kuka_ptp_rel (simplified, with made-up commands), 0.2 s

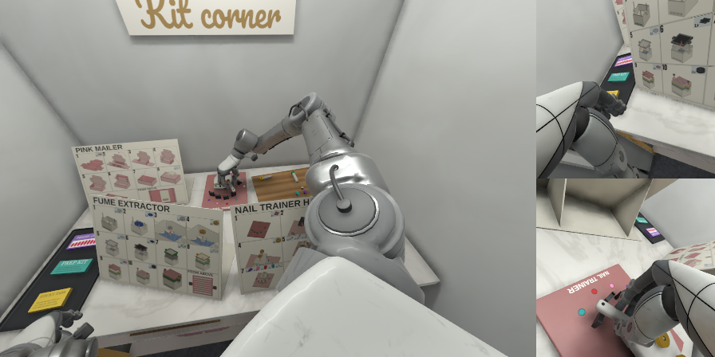R joints 69 73 -113 66 -10 47 72, 628 -456 70, 0 1 -100, 39 92 1, 11, tips 16 36 134, 26 63 136, 7 63 135, -11 47 60. L joints 13 9 -33 138 -9 -114 34, 469 134 132, 0 0 -100, -100 0 0, 104, tips 9 10 133, 25 -112 135, 6 -113 135, -11 -113 131. Torso joints 794. Base. Head -53 41. Camera 107 -69 660, 45 -60 -66, -79 -61 0

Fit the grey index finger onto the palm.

R: PTP_REL {A1 -0.32, A2 -0.20, A3 0.10, A4 -0.13, A5 0.12, A6 -0.15, A7 -0.20}
R: GRIP(0.0)
L: PTP_REL {A1 0.02, A2 -0.01, A3 0.01, A4 -0.07, A5 0.02, A6 0.03, A7 0.00}
